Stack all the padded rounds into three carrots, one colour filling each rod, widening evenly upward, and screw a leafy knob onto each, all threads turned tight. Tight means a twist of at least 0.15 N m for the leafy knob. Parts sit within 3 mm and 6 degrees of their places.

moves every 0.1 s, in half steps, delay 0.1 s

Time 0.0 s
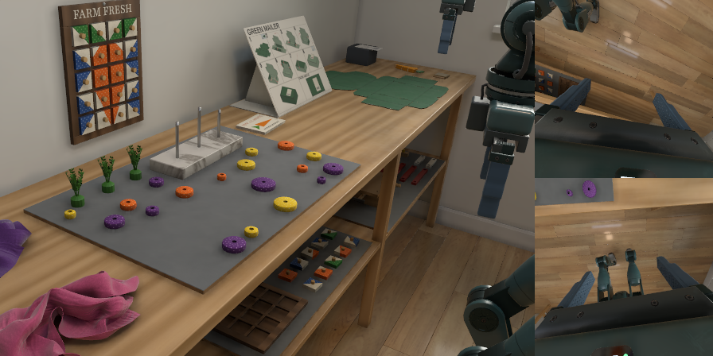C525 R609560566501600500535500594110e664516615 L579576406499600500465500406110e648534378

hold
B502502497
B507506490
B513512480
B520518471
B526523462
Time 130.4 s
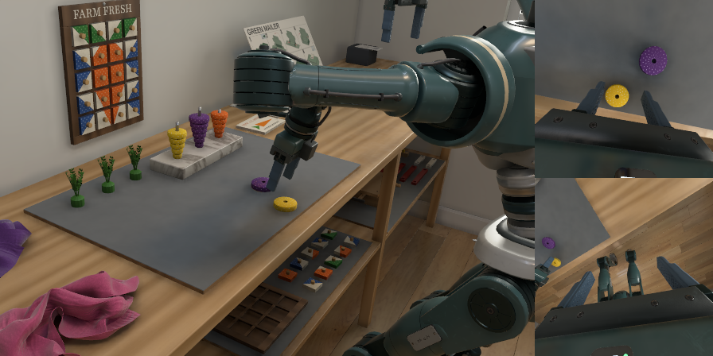C525 R587560586501600500573500568110e659517604 L517629513476596513548500588064e505553439

L507510491
hold
L498500500
hold
L500510500
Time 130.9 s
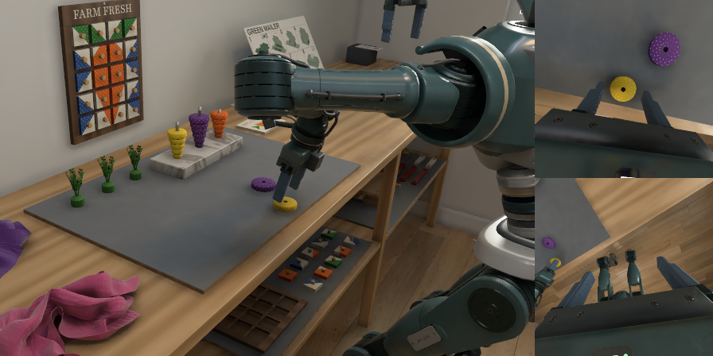C525 R587560586501600500573500568110e659517604 L519632510477596512548500588064e505554438

L500526500498498500500
L500532502
L500528502
L500518500
L500508498
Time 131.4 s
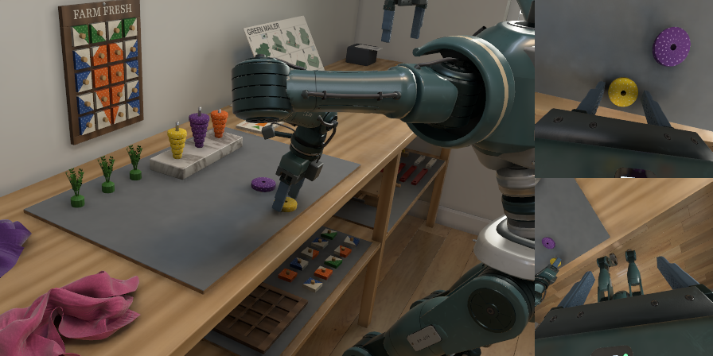C525 R587560586501600500573500568110e659517604 L519638510477597511547501588064e504556441

hold
hold
L502500500500500500460
L500500500500500500460
L500500500500500500460
L500500500500500500460
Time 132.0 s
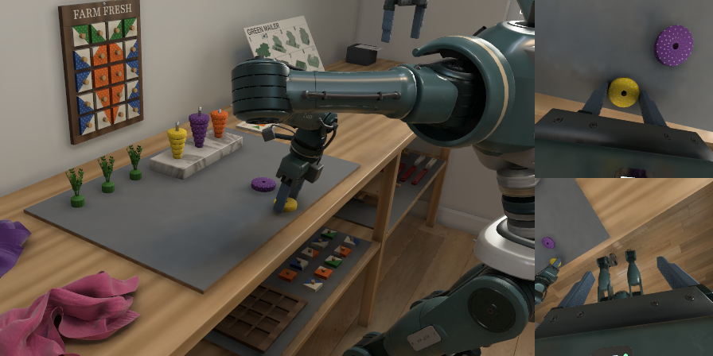C525 R587560586501600500573500568110e659517604 L520639510477597511547501588051e504556441

L500500500500500500490
L500500500500500500490
L496486502500500500490
L490464507
L475448516
L452440531e500470500
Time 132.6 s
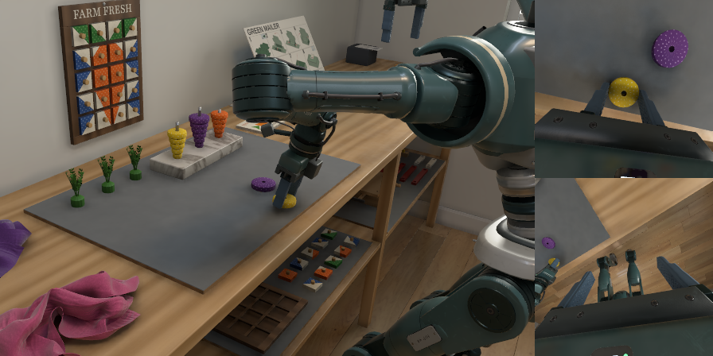C525 R587560586501600500573500568110e659517604 L519635511477597511547501588051e504555440

L433442543e499468514
L425448547
L423454548
L423456550
L421460550
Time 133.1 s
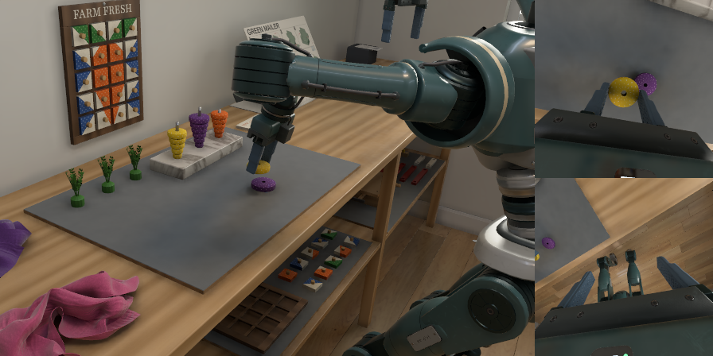C525 R587560586501600500573500568110e659517604 L502621522477597511547501588051e504549443

L419462552
L419464552e496482550
L419468552e496484556
L418468554e498488558
L417472552
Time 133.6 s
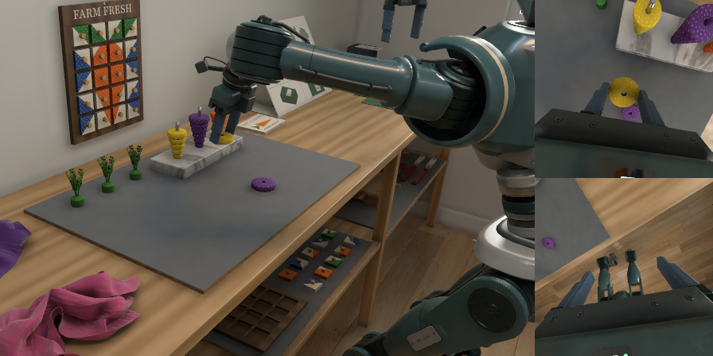C525 R587560586501600500573500568110e659517604 L480610535477597511547501588051e503545456

L415474552
L415476552
L427486547
L444498534
L467506518
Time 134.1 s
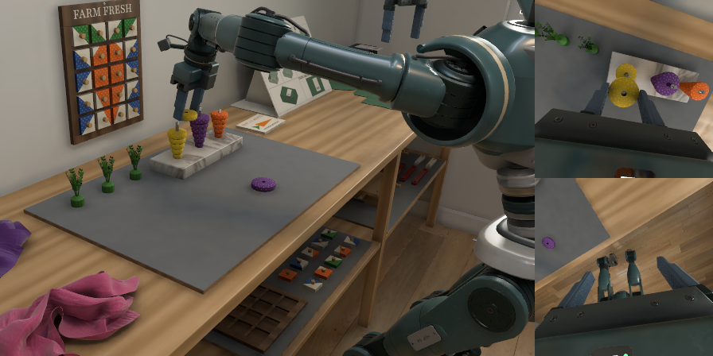C525 R587560586501600500573500568110e659517604 L459604549478597511547501588051e504545476

L486504507500500500500
hold
hold
hold
L500510500
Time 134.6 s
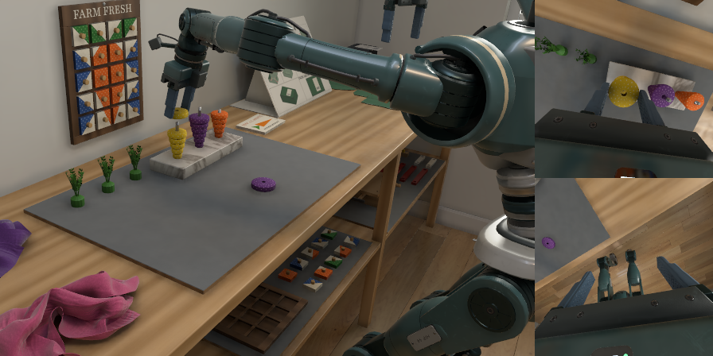C525 R587560586501600500573500568110e659517604 L454605551478597511547501588051e505547481

L500518500
L500520500
L500518500
L500522500
L500528500
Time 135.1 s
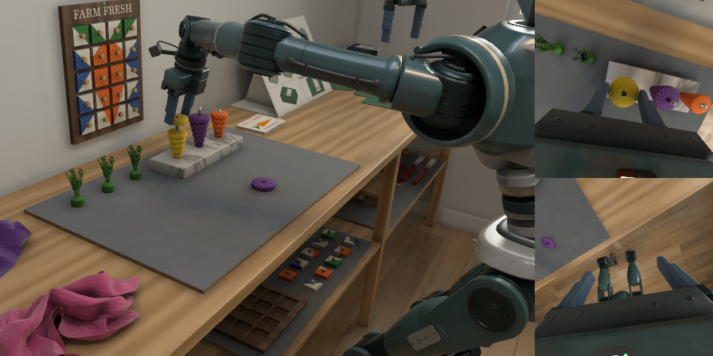C525 R587560586501600500573500568110e659517604 L454609551478597511547501588051e504548481

L500526500
L500516500
L500508500
hold
hold
